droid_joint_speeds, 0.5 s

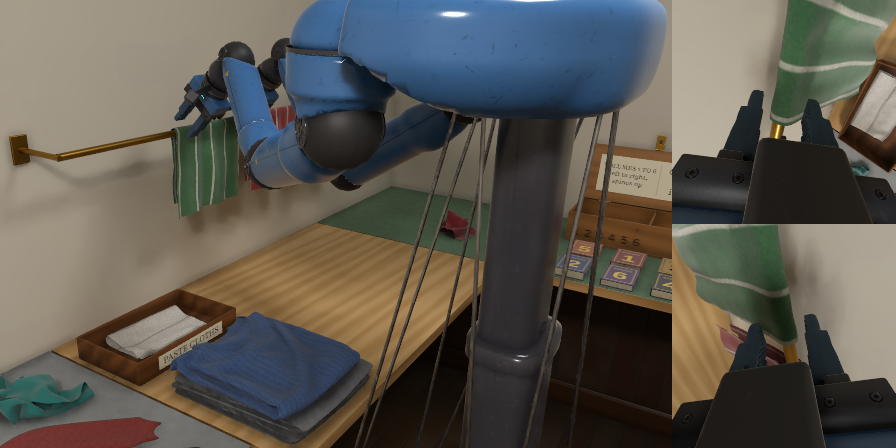R joints 13 50 95 10 -101 -98, 740 -325 491, 71 1 -71, 71 1 71, 40. L joints -36 63 64 -25 -88 -61, 737 -145 490, 71 1 -70, -70 -1 -71, 40. Torso joints 751. Base. Camera -361 906 769, 51 -79 -33, -84 -55 2

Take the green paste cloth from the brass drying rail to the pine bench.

[-0.01, -0.01, -0.11, -0.01, 0.13, -0.01, 0.58, 0.03, 0.01, -0.15, 0.01, 0.13, 0.04, 0.58, 0.000, 0.000, 0.000, 0.000]
